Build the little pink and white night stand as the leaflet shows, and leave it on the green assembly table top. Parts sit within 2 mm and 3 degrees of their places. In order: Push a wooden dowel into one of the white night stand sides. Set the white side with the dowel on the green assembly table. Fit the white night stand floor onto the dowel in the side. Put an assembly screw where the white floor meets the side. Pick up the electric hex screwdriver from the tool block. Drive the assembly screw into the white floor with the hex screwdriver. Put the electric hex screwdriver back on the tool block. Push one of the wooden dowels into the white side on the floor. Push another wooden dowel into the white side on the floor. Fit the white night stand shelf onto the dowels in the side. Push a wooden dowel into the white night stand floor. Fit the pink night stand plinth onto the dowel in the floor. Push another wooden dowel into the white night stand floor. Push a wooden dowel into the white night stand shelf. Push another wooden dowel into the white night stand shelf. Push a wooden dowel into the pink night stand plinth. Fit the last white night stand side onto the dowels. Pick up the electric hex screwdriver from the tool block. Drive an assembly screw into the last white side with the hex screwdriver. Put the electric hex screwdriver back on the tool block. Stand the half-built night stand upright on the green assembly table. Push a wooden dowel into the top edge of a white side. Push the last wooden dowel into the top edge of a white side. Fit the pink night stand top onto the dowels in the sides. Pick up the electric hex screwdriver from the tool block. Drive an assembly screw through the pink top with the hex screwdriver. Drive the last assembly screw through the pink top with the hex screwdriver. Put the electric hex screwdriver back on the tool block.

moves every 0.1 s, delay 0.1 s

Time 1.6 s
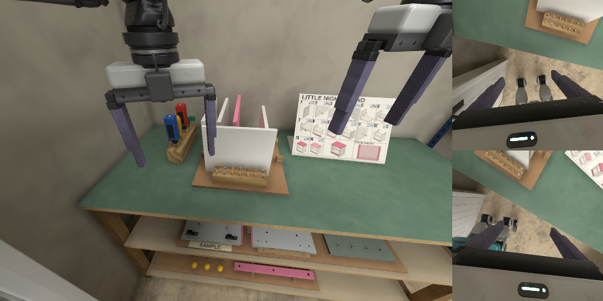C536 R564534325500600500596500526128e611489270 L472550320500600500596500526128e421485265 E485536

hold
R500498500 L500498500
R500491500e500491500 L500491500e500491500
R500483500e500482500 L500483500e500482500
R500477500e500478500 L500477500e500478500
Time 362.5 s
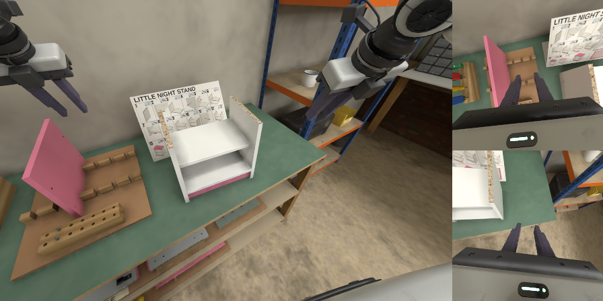C544 R559557352501588548597488520036e621519284 L391557357481591538590500544036e384522264 E485543

L501500502
hold
R500500500
L499500499
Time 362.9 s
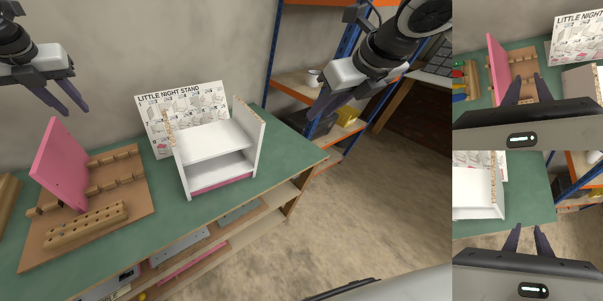C544 R560557352501588548597488520036e621519283 L392557357481591537590501544036e384522265 E485543

hold
hold
L483510496501499501500
L465519492502499501500
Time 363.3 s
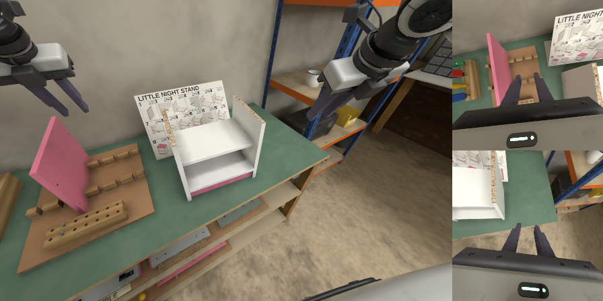C544 R560557352501588548597488520036e621519284 L389558356480590538590501545036e382523263 E485543

L458523490503499501500
L459523490503498501500
L460522490503498501500
L460522490503499501500
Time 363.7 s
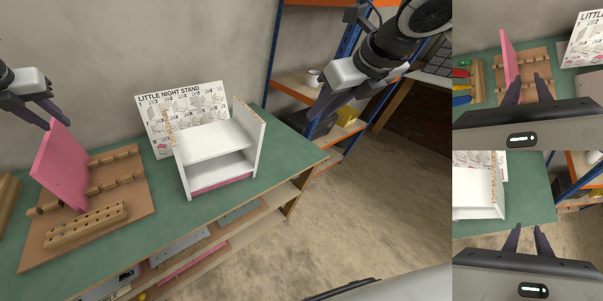C544 R560557352501588548597488520036e621519284 L371568352478588541588500547036e374530253 E485543

L459522490503499501500e487509478
L463520491503498501500e489508481
L477513495e494506489
L492505498e498502497
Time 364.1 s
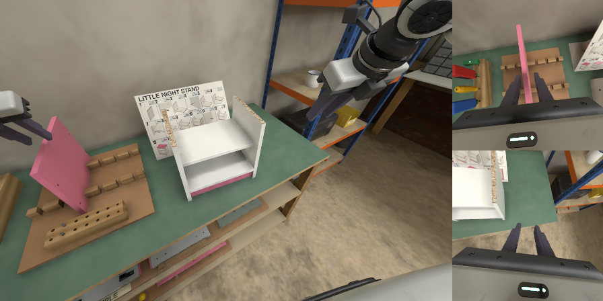C544 R560557352501588548597488520036e622519284 L356577349476587544588499548036e370534246 E485543

Le500500500
L500500500500500501500
hold
hold
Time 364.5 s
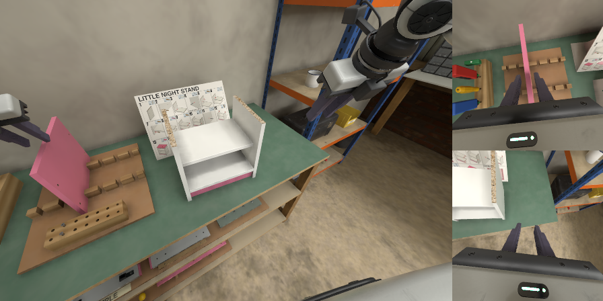C544 R560557352501588548597488520036e622519284 L355577348476586544588500548036e370534245 E485543

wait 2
L497511506
L494523512
L492531516
L491533517
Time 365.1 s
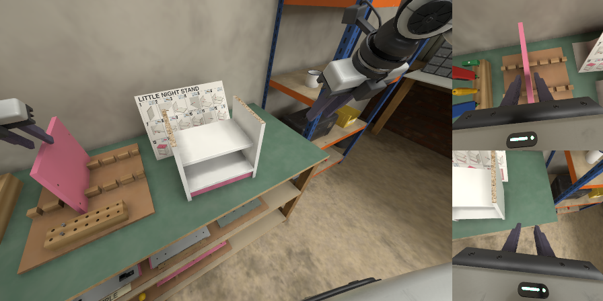C544 R560557352501588548597488520036e621519284 L354584352476587544588500548036e372537249 E485543

L490533517500500500500
L491531516
L494523511
L496512506
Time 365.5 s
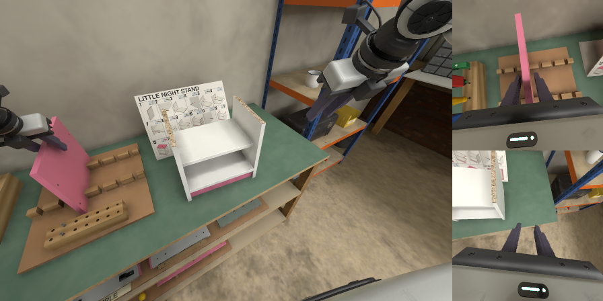C544 R560557352501588548597488520036e622519283 L350598359476587543588500548036e376542255 E485543

hold
hold
L500500500500500500464
hold
hold
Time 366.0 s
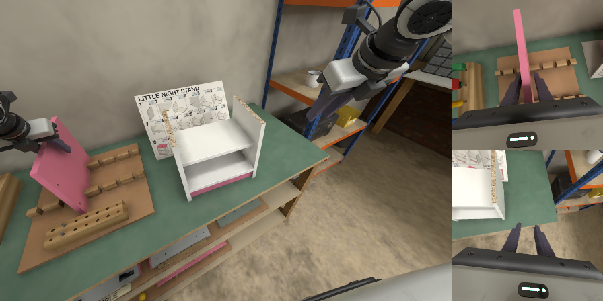C544 R560557352501588548597488520036e621519284 L349600360476587544588500548036e377543256 E485543

hold
hold
hold
hold
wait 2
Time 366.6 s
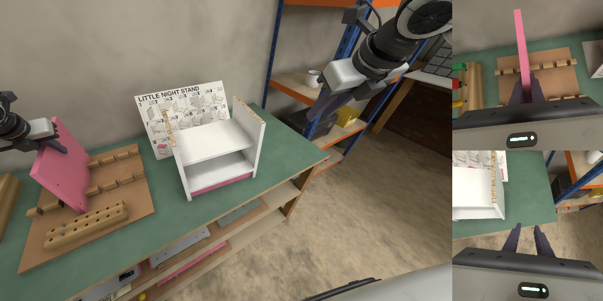C544 R560557352501588548597488520036e621519284 L349599360476587544588500548015e377543256 E485543

L500484500e499491501
L502468500e498482500
L510457501502502504500e495482494
L521459500504506508500
